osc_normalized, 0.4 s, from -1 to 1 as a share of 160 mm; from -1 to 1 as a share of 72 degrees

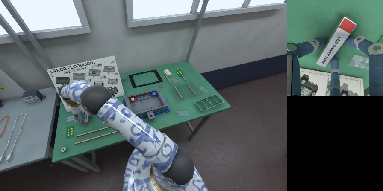R 522 381 824, 1 0 -100, 15 99 0, 45, tips 0 -31 146, 26 15 146, -27 16 146. Base. Camera 14 129 1538, 61 -19 -77, -29 -96 0

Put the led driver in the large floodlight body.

[0.000, 0.000, 0.000, 0.000, 0.000, 0.000, 0.52, 0.000, 0.047, 0.000, -0.035, -0.018, 0.000, 0.033, -0.017, 0.001, 0.000, 0.000, 0.000]
